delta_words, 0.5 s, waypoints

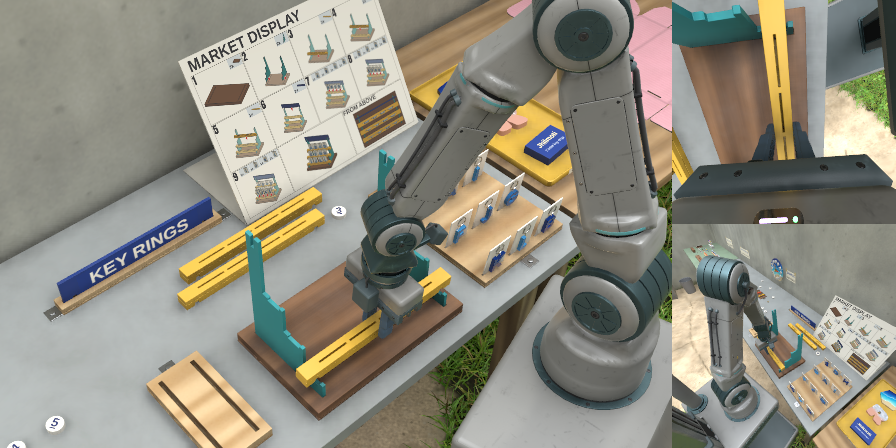R 60 1028 812, -5 100 6, 66 8 -75, 24. Base. Camera 1895, 0 71 70, 100 0 0

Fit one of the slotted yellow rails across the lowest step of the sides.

R right 3 down 9 near 1 tipnear 1 ccw 1 tipright 1 close 24
